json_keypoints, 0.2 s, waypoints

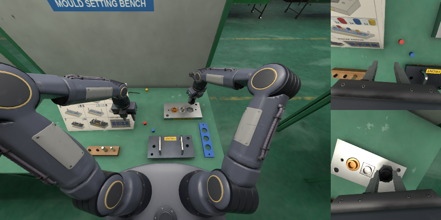R 579 -181 109, 14 7 -99, 49 -87 1, 32. L 402 198 152, 0 0 -100, 0 -100 0, 41. Base. Head 0 54. Camera 46 0 731, 58 0 -81, 0 -100 0
{"right": {"points": [562.1, -189.3, 227.9, 565.8, -158.0, 109.2, 591.4, -203.7, 109.5]}, "left": {"points": [401.7, 198.7, 271.6, 401.5, 167.7, 151.7, 401.7, 229.2, 151.5]}, "base": [0.0, 0.0, 0.000], "head": [-0.002, 0.950]}

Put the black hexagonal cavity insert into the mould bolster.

{"right": {"points": [534.1, -188.3, 195.9, 538.9, -167.4, 77.4, 554.3, -182.3, 77.3]}, "left": {"points": [401.9, 198.4, 271.6, 401.6, 167.7, 151.6, 401.6, 229.2, 151.6]}, "base": [0.5, -0.6, 0.000], "head": [-0.004, 0.947]}
